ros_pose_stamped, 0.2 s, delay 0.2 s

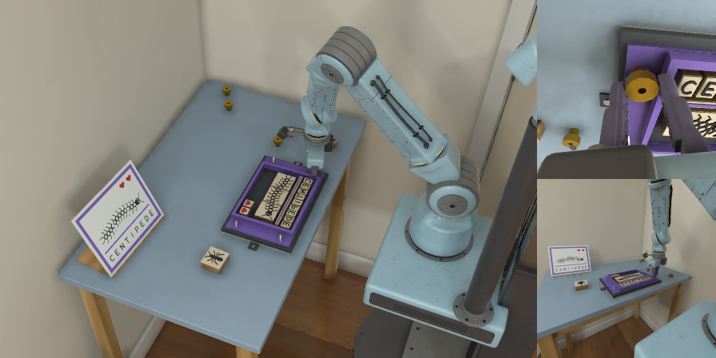R 426 -111 48, 1 0 -100, -31 95 -1, 26. Base. Camera 34 1140 1331, 27 -64 -72, -92 -39 0
pose: {position: {x: 0.4264, y: -0.1109, z: 0.0478}, orientation: {x: -0.157, y: 0.988, z: -0.003, w: 0.004}}
gripper: {position: 0.0259}
base: {forward: 0.0000, left: 0.0000, turn_left: 0.000}

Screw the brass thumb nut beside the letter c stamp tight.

pose: {position: {x: 0.4244, y: -0.1089, z: 0.0488}, orientation: {x: -0.158, y: 0.987, z: 0.001, w: -0.001}}
gripper: {position: 0.0409}
